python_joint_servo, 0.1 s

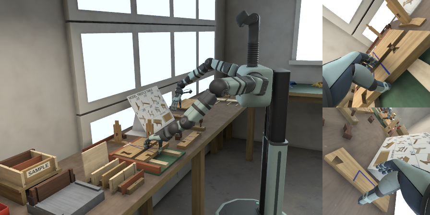R joints 114 49 6 64 -19 -52 -91, 520 -421 77, 0 0 -100, 45 89 0, 81, tips 12 -10 103, 18 88 105, 3 88 106, -11 89 102. L joints 104 42 15 70 -26 -7 -61, 632 341 55, 27 -12 -96, -85 43 -29, 59, tips 13 -3 105, 18 -73 106, 4 -75 106, -11 -74 102. Torso joints 798. Base. Camera 450 1702 642, 9 -96 -25, -100 -9 -4
right.servo_j([1.986, 0.853, 0.107, 1.125, -0.334, -0.903, -1.596])
right.gripper.move(0.081)
right.move_thumb(0.012, -0.010, 0.103)
right.move_index(0.018, 0.088, 0.105)
right.move_middle(0.003, 0.088, 0.106)
right.move_ring(-0.011, 0.089, 0.102)
left.servo_j([1.808, 0.735, 0.265, 1.225, -0.449, -0.128, -1.072])
left.gripper.move(0.059)
left.move_thumb(0.013, -0.003, 0.105)
left.move_index(0.018, -0.073, 0.106)
left.move_middle(0.004, -0.075, 0.106)
left.move_ring(-0.011, -0.074, 0.102)
torso.move(0.798)
base.move(0.000, 0.000, 0.000)

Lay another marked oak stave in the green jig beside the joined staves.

right.servo_j([1.985, 0.851, 0.108, 1.124, -0.334, -0.903, -1.595])
right.move_thumb(0.013, -0.010, 0.104)
right.move_middle(0.003, 0.089, 0.106)
left.servo_j([1.768, 0.703, 0.295, 1.147, -0.443, -0.158, -1.035])
left.gripper.move(0.056)
left.move_thumb(0.013, -0.004, 0.105)
left.move_middle(0.004, -0.074, 0.106)
